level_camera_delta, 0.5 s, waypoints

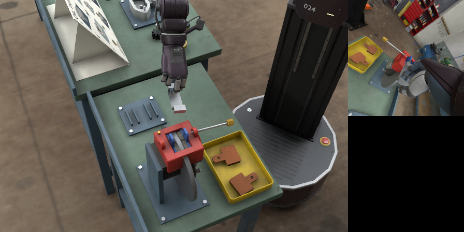R -1 891 742, -19 98 -4, 22 1 -97, 12, tips 13 24 105, 20 49 106, 6 49 106, -8 35 47, -18 35 43. Base. Camera 1952, 0 81 59, 100 0 0

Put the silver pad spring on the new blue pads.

R498486398497480507488t501512497i499494498m500494497r499501499l501499501 B500500500
